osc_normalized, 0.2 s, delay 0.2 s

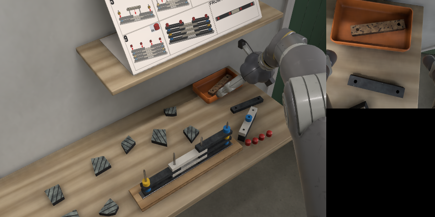R 875 -110 82, 51 22 -83, 46 -89 5, 141, tips 0 -83 176, 30 125 157, 0 81 178, -30 123 159. Base. Camera 64 249 847, 69 -7 -72, -17 -98 -6

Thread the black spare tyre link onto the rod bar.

[-0.100, -0.053, -0.073, -0.015, 0.095, -0.128, -0.84, 0.000, 0.000, 0.000, 0.000, 0.000, 0.000, 0.000, 0.000, 0.000, 0.000, 0.000, 0.000, 0.000, 0.000, 0.000]
